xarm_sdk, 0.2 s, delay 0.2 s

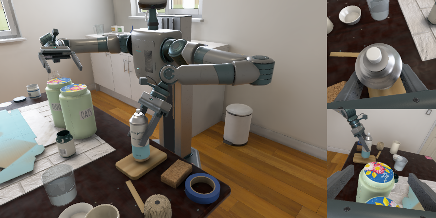R 575 -19 301, 12 92 -37, 99 -9 10, 128. L 534 449 116, 60 -5 -80, -8 -100 0, 66. Camera 938 1040 562, -61 -67 -42, -73 68 -2
right.set_servo_cartesian([575.3, -18.7, 301.2, 164.1, -67.6, 99.8])
right.set_gripper_position(850)
left.set_servo_cartesian([534.1, 448.7, 115.9, 179.8, -37.0, -4.7])
left.set_gripper_position(437)

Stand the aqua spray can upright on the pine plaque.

right.set_servo_cartesian([575.3, -18.8, 301.2, 163.9, -67.7, 100.0])
left.set_servo_cartesian([534.1, 445.9, 103.7, 180.4, -36.1, -5.1])
left.set_gripper_position(369)
